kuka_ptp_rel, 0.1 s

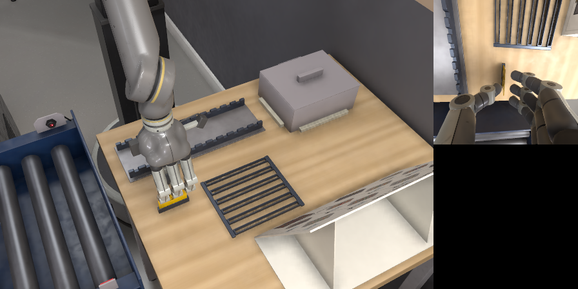R joints 30 50 17 90 -30 43 -14, 666 -179 933, 10 0 -99, 99 -2 10, 16, tips 0 -21 175, 30 18 178, 0 19 178, -30 19 178. Torso joints 862. Base. Camera 1222 -352 1714, -58 30 -75, 47 88 -1

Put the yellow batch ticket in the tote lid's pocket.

PTP_REL {A1 -0.04, A2 0.27, A3 -0.08, A4 -0.09, A5 -0.01, A6 -0.22, A7 0.08}
GRIP(16.8)
